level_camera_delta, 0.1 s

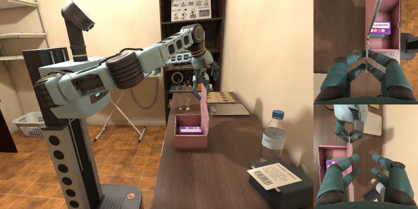R 222 187 782, 42 85 33, 91 -40 -12, 26, tips 18 -21 131, 19 21 131, -19 21 131, -19 -21 131. L 213 316 884, -6 90 -43, -99 -1 12, 0, tips 19 8 128, 19 -5 128, -19 -6 129, -19 6 129. Base. Camera 1270, -2 36 93, 100 7 0

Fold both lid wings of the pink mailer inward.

R461518503500500501499i500501500m500501500r500499500 L500499500500500500500t500481489i500529479m500530479r500470478 B500500500
